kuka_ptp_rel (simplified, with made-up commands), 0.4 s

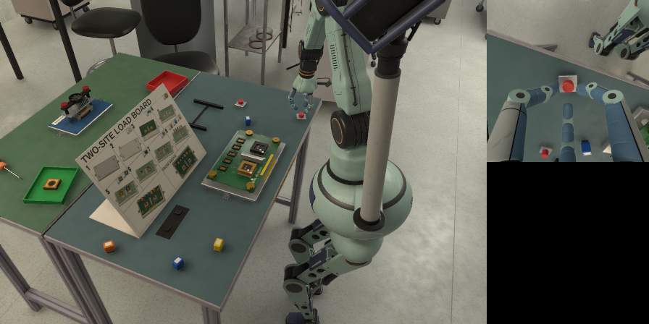R joints 65 21 125 13 32 -145, 149 -357 57, 0 0 -100, 36 93 0, 32, tips 0 -24 146, 20 12 147, -21 12 147. Torso joints 275. Base. Camera 106 986 987, 15 -71 -68, -98 -21 1

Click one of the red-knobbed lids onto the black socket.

PTP_REL {A1 -0.15, A2 1.21, A3 0.17, A4 0.53, A5 -1.34, A6 0.03}
GRIP(32.5)
